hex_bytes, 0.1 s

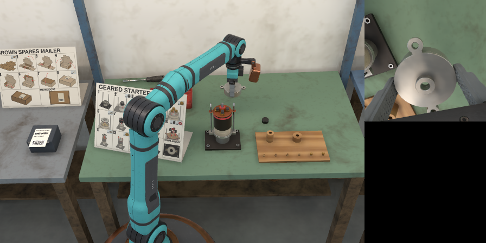R 146 1207 1501, 0 100 0, 15 0 99, 80. Base. Camera 1391, -5 68 73, 100 7 0

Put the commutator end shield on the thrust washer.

82F7267467F48007DB5E2800800800
